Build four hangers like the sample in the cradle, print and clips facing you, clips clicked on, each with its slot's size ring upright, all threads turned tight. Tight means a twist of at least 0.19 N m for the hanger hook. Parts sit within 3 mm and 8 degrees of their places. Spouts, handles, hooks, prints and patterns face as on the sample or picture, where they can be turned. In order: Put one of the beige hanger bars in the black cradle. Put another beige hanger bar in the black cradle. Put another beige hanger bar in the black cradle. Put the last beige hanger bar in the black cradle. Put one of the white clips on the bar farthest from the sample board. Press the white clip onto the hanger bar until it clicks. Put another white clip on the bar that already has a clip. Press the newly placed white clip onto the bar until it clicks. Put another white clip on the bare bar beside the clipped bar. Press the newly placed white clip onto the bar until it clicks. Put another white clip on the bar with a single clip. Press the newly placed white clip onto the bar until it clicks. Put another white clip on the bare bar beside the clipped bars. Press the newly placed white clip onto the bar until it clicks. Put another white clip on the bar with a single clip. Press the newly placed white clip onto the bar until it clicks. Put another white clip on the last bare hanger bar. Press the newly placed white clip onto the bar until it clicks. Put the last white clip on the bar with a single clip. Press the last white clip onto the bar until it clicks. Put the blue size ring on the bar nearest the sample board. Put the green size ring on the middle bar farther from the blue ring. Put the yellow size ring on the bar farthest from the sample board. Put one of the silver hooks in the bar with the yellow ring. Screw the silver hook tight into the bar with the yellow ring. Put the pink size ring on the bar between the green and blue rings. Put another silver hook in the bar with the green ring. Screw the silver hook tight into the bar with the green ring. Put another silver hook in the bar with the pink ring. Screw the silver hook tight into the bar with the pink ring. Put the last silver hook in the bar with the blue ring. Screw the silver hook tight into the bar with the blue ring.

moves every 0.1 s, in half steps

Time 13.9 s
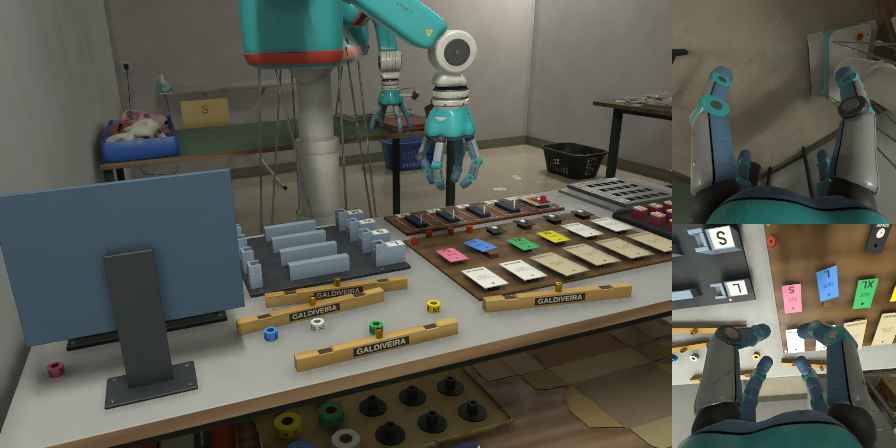C519 R544564486500600500584500446044t500471623i528500623m500528623r472500623e485468490 L541579725500600500534500406126t500573623i573500623m500427623r427500623e534474776

R500498500
hold
hold
R498496500 L500500500
L500502500
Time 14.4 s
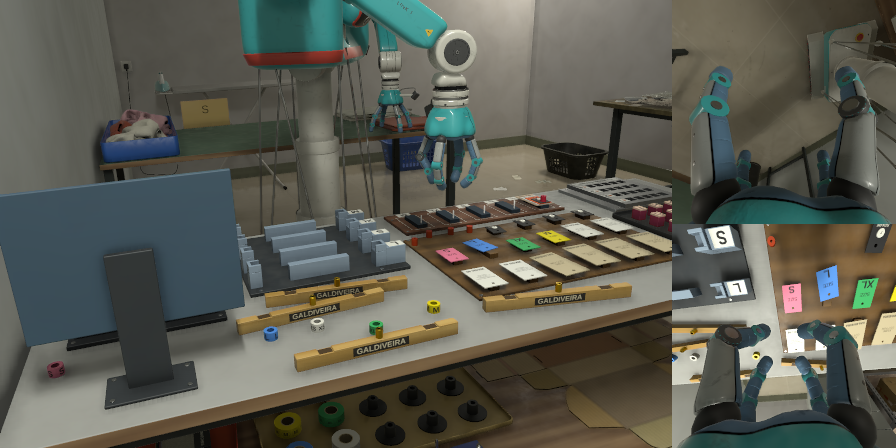C519 R544564486500600500584500446044t500471623i528500623m500528623r472500623e485468490 L542580725500600500534500406126t500573623i573500623m500427623r427500623e534474776

Re496504499 L498504500e496510501
L498508502e493512503
Re496506499 L498510502e493516503
L500510500e493516503
Re494508499 L498514500e494522501
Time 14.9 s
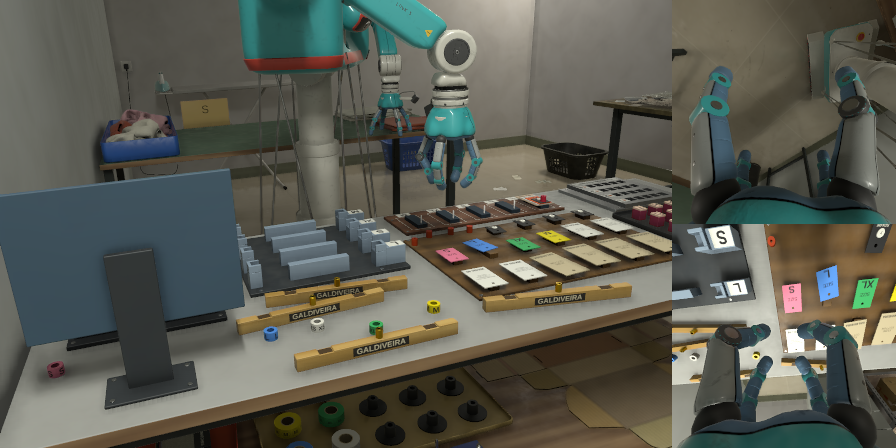C519 R544564486500600500584500446044t500471623i528500623m500528623r472500623e484469490 L541583725500600500534500406126t500573623i573500623m500427623r427500623e533478776

Re494510499 L500516500e496524499
R498498502e492512499 L498520500e496526501
Re492510499 L500520500e496528499
Re492510499 L500524500e496530501
Re492512499 L500526502e494532501
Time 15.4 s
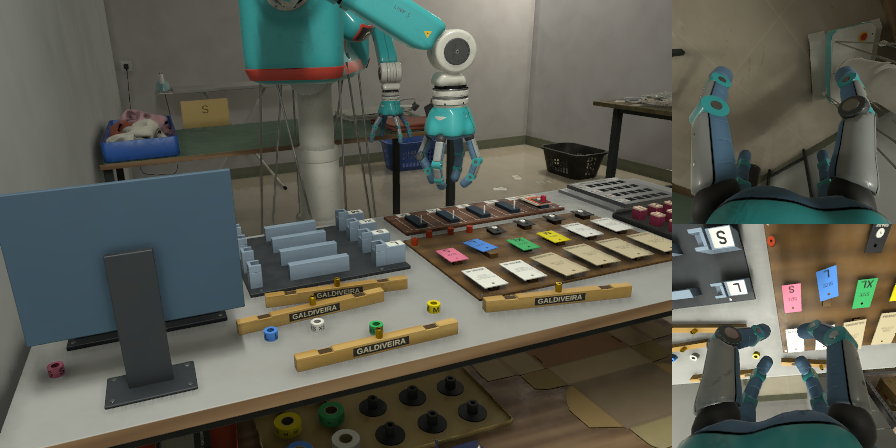C519 R544564486500600500584500446044t500471623i528500623m500528623r472500623e482471489 L541589725500600500534500406126t500573623i573500623m500427623r427500623e532484777

Re492514499 L498528500e496534501
Re492514500 L500530500e496534501
Re490518500 L498532500e496538501
Re490518500 L500532502e496538501
Re490520500 L500534500e496540501
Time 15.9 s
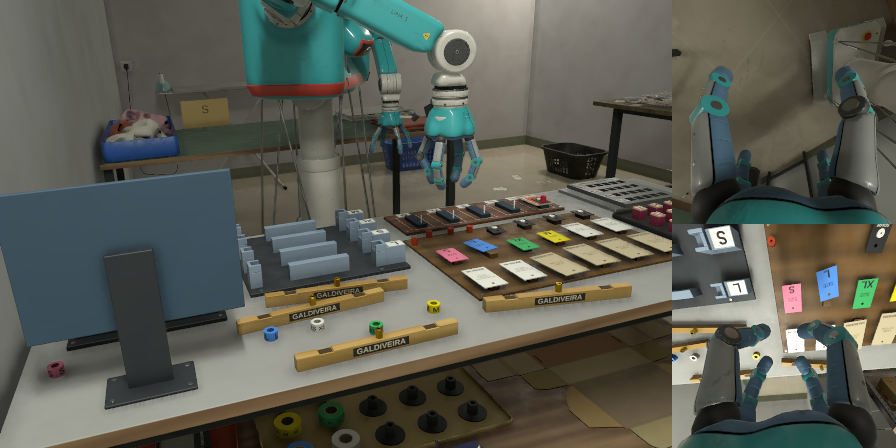C519 R544564486500600500584500446044t500471623i528500623m500528623r472500623e480476489 L541598725500600500534500406126t500573623i573500623m500427623r427500623e530494777

Re490520500 L500536500e496542499
Re490520500 L498538500e496544499
Re490522500 L498540502e496546501
Re489524502 L500542502e496548501
Re489526502 L500542500e498548502
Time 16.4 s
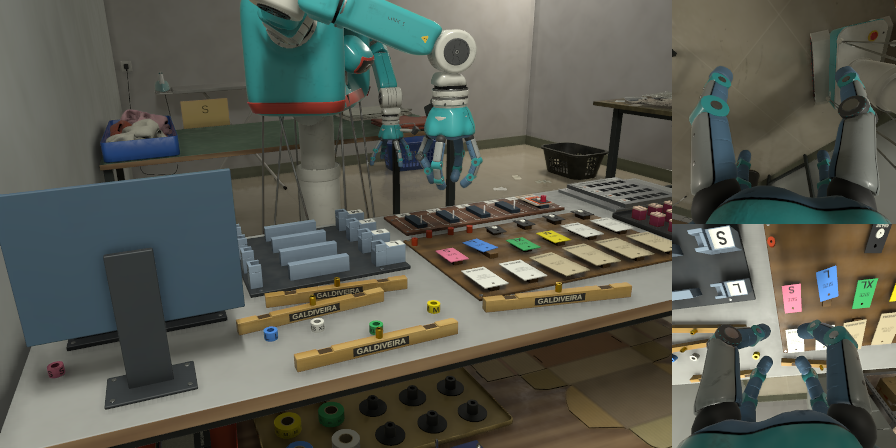C519 R544564486500600500584500446044t500471623i528500623m500528623r472500623e477481489 L541610725500600500534500406126t500573623i573500623m500427623r427500623e529506777

Re489528502 L498542500e498548500
Re489528502 L498542500e496548501
Re489530502 L500544500e496550501
Re491530502 L500546500e498552500
Re491530502 L500546502e498550500
